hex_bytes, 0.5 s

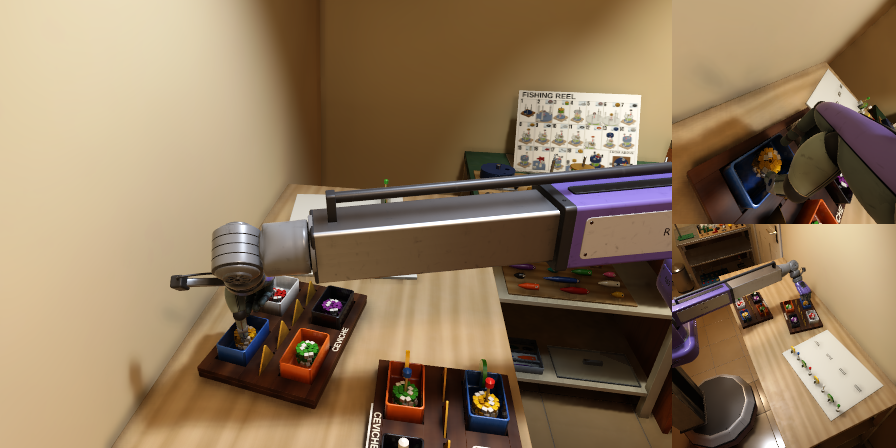R -156 530 662, 1 100 0, -11 0 99, 21, tips 15 19 122, 15 75 123, 7 36 87, -8 31 78, -18 33 71. Base. Camera 599, 0 46 89, 100 -1 0

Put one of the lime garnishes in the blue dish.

5D7A1B6CA7F480C472C49800800800800800800800800800800800800800800800800800800
